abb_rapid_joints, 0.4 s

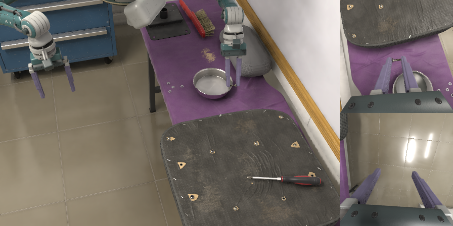R joints 52 74 -51 121 81 -91 -138, 300 -280 257, 10 5 -99, 2 -100 -5, 80. L joints -25 35 14 127 -143 74 1, 288 300 140, 47 -7 -88, -17 -98 -1, 23. Torso joints 562. Camera 1253 -187 1170, -64 17 -75, 25 97 1
T_ROB_R: MoveAbsJ [52.3,73.9,-50.5,120.8,81.3,-90.9,-138.0], vmax, fine, tool0;
T_ROB_R: g_MoveTo 80.0;
T_ROB_L: MoveAbsJ [-24.9,35.3,13.9,126.7,-142.7,74.1,1.0], vmax, fine, tool0;
T_ROB_L: g_MoveTo 23.3;
Set_torso [562.2];

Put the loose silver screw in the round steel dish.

T_ROB_R: MoveAbsJ [52.3,73.9,-50.6,120.8,81.1,-90.9,-138.0], vmax, fine, tool0;
T_ROB_L: MoveAbsJ [-48.8,30.3,19.7,133.0,-142.3,63.1,-7.6], vmax, fine, tool0;
T_ROB_L: g_MoveTo 17.4;
